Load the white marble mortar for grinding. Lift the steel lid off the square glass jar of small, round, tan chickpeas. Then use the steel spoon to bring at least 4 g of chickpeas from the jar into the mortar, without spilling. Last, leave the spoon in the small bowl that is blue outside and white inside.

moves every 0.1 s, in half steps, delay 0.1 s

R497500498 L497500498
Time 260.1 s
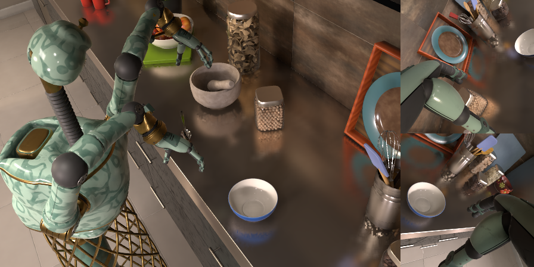C543 R466701434500600500597500475081t513490603i518589604m503590605e414653391 L473681517500600500403500525081t513510603i518411604m503411605e433652478

R497494498 L497494498
R497482498e503484502 L497480498e503482502
R497464498e503466502 L497464498e503464502
R497452498e503458502 L497452498e503456502
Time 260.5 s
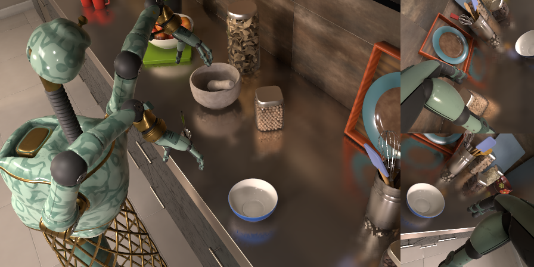C543 R466698434500600500597500475081t513490603i518589604m503590605e414652390 L473678517500600500403500525081t513510603i518411604m503411605e433650478

R497450498e503458502 L497450498e502458504
R497454498e503460502 L497454498e502458504
R497460498e503460502 L497458498e503460502
R497466498e505460503 L497464498e505462499
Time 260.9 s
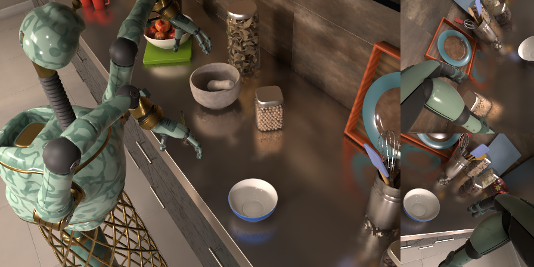C543 R466688434500600500597500475081t513490603i518589604m503590605e414642390 L473667517500600500403500525081t513510603i518411604m503411605e433641478

R497478498e506466501 L497478498e507468497
L497492498
hold
hold
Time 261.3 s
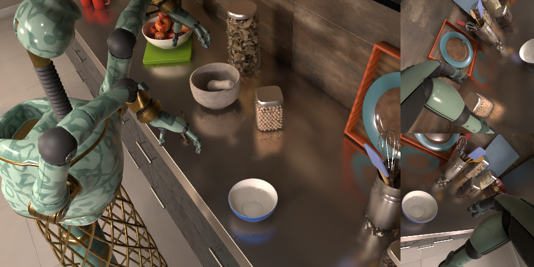C543 R466684434500600500597500475081t513490603i518589604m503590605e414636390 L473663517500600500403500525081t513510603i518411604m503411605e433634478

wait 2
Lt500501500i500499500
Lt500505498i500494497m500497498
Lt498512493i500486492m500489494
Lt499516490i500481488m500486492
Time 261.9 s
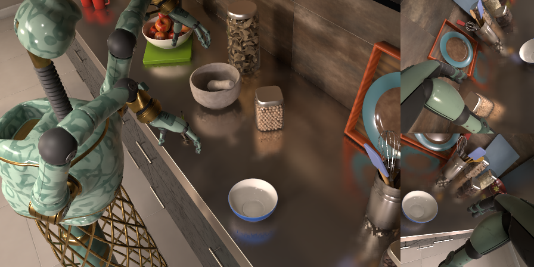C543 R466684434500600500597500475081t513490603i518589604m503590605e414636390 L473663517500600500403500525081t513513602i518409604m503409604e433634478

Lt500515488i500484488m500486490
Lt500510491i500489491m500491493
Li500494494m500492494
Lt501502497i500497496m500495496
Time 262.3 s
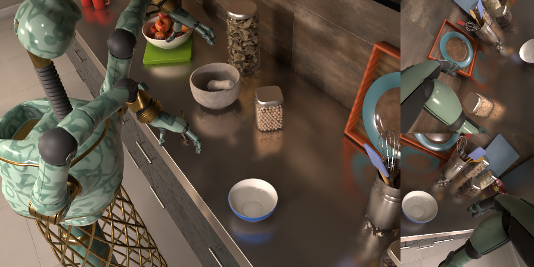C543 R466684434500600500597500475081t513490603i518589604m503590605e414636390 L473663517500600500403500525081t512530590i518392592m503393594e433634478

Lt501501499
L503508502t501496504i500507505m500505504
R495500492 L519524507503496499500t500496505i500505504m500505504
R496500488 L537542513507494500500t500496504i500505504m500505504
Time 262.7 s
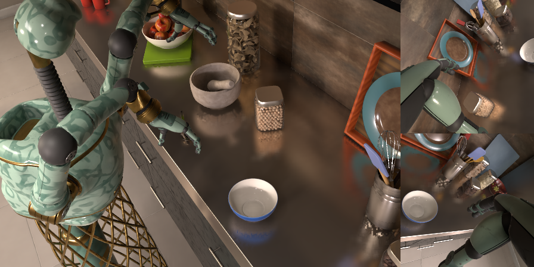C543 R466684434500600500597500475081t513490603i518589604m503590605e414636390 L474665518500600500403500525081t513529591i518393592m503392593e434634478

R493500481 L553558520511492497500t500497502i500503502m500503502
R492500474 L563568527513490498500t500498501
R489500468 L565572528513490498500t500498502i500501501
R486500461e499508462 L566572526511490497500t500498501i500503502m500502501
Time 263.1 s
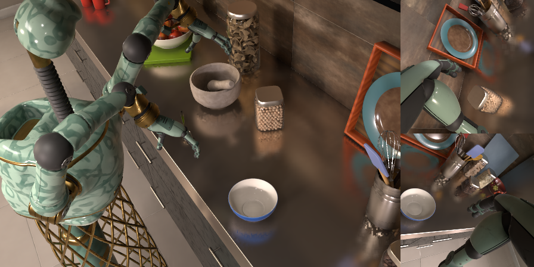C543 R465684429500600500597500475081t513490603i518589604m503590605e413636387 L487678523500600508402498519081t513525594i518397595m503396596e442639478

R484498457e501512456 L565572528511490497500t500502499i501500500m500500501
R485500456 L565572528514490497500t500498501i500503501m500502500
R486500454 L565572528514490497500t500490505i500507503m500504501
R484500453 L565572528512488496500t501500500i500499500m500500499
